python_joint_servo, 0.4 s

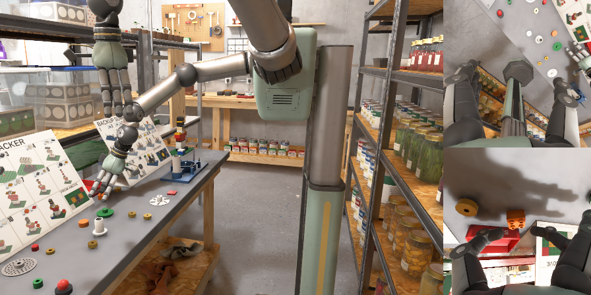R joints 82 0 -119 60 -42 -10 51, 682 47 31, 40 16 -90, -22 97 7, 42, tips 0 -31 129, 23 103 129, 0 29 131, -23 103 129. L joints 155 52 -144 108 -84 34 -107, 464 388 397, 0 -1 -100, 54 -84 0, 126, tips 0 76 145, 23 -74 147, 0 -74 147, -23 -74 147. Torso joints 814. Base. Camera 122 1145 502, 10 -96 -25, -99 -11 1
right.servo_j([1.439, -0.003, -2.080, 1.041, -0.730, -0.174, 0.894])
right.gripper.move(0.042)
right.move_thumb(0.000, -0.031, 0.129)
right.move_index(0.023, 0.103, 0.129)
right.move_middle(0.000, 0.029, 0.131)
right.move_ring(-0.023, 0.103, 0.129)
left.servo_j([2.706, 0.909, -2.507, 1.879, -1.458, 0.592, -1.876])
left.gripper.move(0.126)
left.move_thumb(0.000, 0.076, 0.145)
left.move_index(0.023, -0.074, 0.147)
left.move_middle(0.000, -0.074, 0.147)
left.move_ring(-0.023, -0.074, 0.147)
torso.move(0.814)
base.move(0.000, 0.000, 0.000)

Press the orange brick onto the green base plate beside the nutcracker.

right.servo_j([1.405, -0.017, -2.090, 0.998, -0.706, -0.173, 0.874])
right.gripper.move(0.023)
right.move_thumb(0.000, -0.019, 0.129)
right.move_middle(0.000, 0.022, 0.131)
right.move_ring(-0.023, 0.103, 0.128)
